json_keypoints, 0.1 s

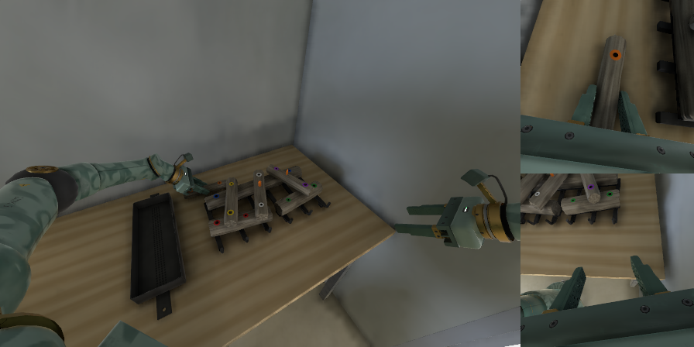R 521 -217 193, 34 61 -71, 87 -49 0, 66. L 579 425 21, 45 -48 -75, -73 -68 -1, 32. Base. Head 20 41. Camera 146 28 579, 71 25 -66, 34 -94 0
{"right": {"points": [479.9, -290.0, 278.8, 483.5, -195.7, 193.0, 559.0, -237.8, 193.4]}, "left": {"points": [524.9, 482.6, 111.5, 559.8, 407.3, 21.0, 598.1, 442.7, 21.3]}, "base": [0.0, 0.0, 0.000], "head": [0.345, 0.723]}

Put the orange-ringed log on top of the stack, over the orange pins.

{"right": {"points": [480.1, -289.9, 278.7, 483.7, -195.5, 193.0, 559.2, -237.7, 193.4]}, "left": {"points": [524.9, 483.3, 133.5, 563.6, 411.7, 42.8, 594.5, 440.2, 43.3]}, "head": [0.342, 0.723]}
